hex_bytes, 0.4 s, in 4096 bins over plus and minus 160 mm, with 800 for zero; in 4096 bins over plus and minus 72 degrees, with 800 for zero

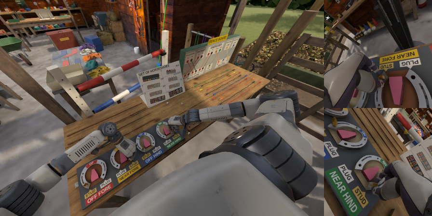R 75 661 389, 0 100 -1, -87 0 49, 2, tips 16 35 124, 17 59 125, 6 45 63, -10 43 56, -22 42 51. L -185 661 210, 0 100 0, -86 0 50, 4, tips 16 -33 124, 16 -59 126, 7 -44 65, -10 -42 57, -21 -41 52. Base. Camera 1573, 0 75 67, 100 0 0

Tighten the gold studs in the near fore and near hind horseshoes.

7F98017FA7FD7FBBFEFFF8008008007FB80C80A8008008008008008008008008008077F97FF7FD7FABCFFFF7F47F67F8800800800800800800800800800800800800800800800
